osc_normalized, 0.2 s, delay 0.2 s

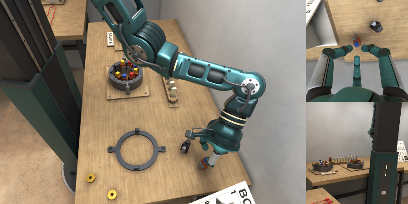R 494 -201 117, 0 0 -100, 33 94 0, 27, tips 0 -22 152, 19 11 152, -19 11 152. Base. Camera 316 -465 665, -3 62 -78, 99 11 5

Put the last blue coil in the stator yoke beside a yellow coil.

[-0.003, -0.018, -0.092, 0.000, 0.002, -0.041, 0.64, 0.000, 0.000, 0.000, 0.000, 0.000, 0.000, 0.000, 0.000, 0.000, 0.000, 0.000, 0.000]
